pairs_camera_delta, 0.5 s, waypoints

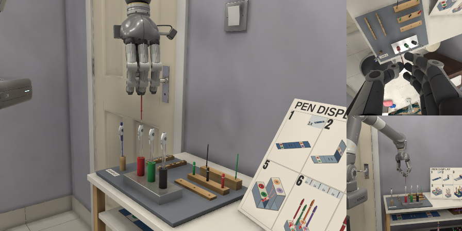R -83 -78 800, 3 100 4, 30 3 -95, 0, tips 0 -13 176, 30 8 177, 0 10 179, -30 8 178. Base. Camera 1118, 3 -98 -19

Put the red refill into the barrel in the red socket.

position x=-1 y=+36 z=+7 rotation rx=+0.0 ry=+0.0 rz=+0.0 thumb thumb_x=+0 thumb_y=+2 thumb_z=-1 index index_x=+0 index_y=+1 index_z=+1 middle middle_x=+0 middle_y=-5 middle_z=-2 ring ring_x=+0 ring_y=+0 ring_z=+0 | base forward=+0 left=+0 turn_left=+0.0
